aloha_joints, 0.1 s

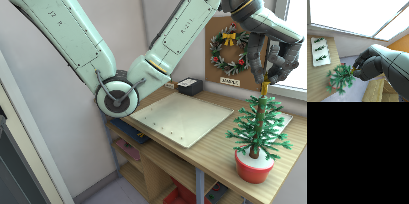R joints 27 15 122 -9 -103 8, 536 -247 337, -5 0 -100, 76 -64 -3, 6, tips 19 43 149, 31 68 149, 8 68 149, -13 51 67. Torso joints 833. Camera 73 -480 521, 44 78 -44, 84 -54 -12
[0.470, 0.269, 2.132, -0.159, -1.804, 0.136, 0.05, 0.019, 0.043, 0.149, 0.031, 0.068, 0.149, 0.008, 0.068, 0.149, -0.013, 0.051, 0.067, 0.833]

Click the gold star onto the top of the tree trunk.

[0.469, 0.263, 2.128, -0.159, -1.793, 0.138, 0.00, 0.018, 0.052, 0.147, 0.031, 0.066, 0.149, 0.008, 0.062, 0.146, -0.013, 0.051, 0.067, 0.833]
